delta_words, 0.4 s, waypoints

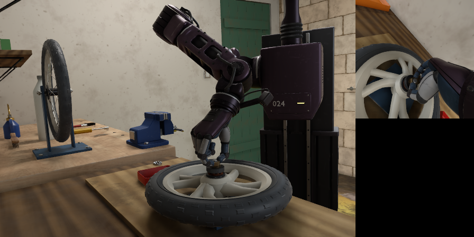R 65 173 571, 0 100 1, -77 1 -64, 5, tips 15 26 90, 16 52 92, 5 36 58, -8 33 52, -17 33 47. Base. Camera 278, -1 12 99, 100 6 0

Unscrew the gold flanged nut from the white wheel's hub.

R near 1 ccw 48 tipright 1 close 5t501507497i501491496m500500496r500500497l500500497 B500500500
